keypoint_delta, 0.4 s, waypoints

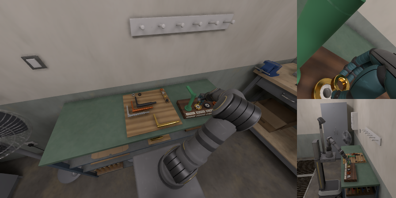R 399 586 506, 0 100 0, 18 0 98, 25, tips 12 19 104, 18 57 105, 3 56 105. Base. Camera 688, 0 73 68, 100 0 0

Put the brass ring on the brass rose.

R501522498503501514498501485t501516496i499489497m500495498
